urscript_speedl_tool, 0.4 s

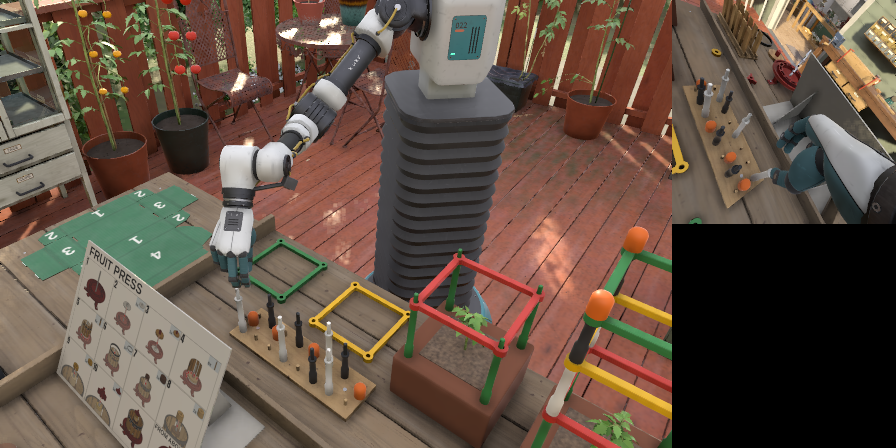R -181 682 755, 1 100 -1, -10 -1 -99, 30, tips 15 24 125, 24 70 126, 7 69 125, -10 40 66, -21 39 60. Base. Camera 869, 0 59 81, 100 0 0

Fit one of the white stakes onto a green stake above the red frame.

speedl(in_tool([-0.043, -0.003, 0.119, 0.02, -0.01, 0.12]), a=5)
rq_move(173)
set_thumb([0.000, 0.000, 0.000])
set_index([0.000, 0.000, 0.000])
set_middle([0.000, 0.000, 0.000])
set_ring([0.000, 0.000, 0.000])
set_little([0.000, 0.000, 0.000])
set_base([0.000, 0.000, 0.000])
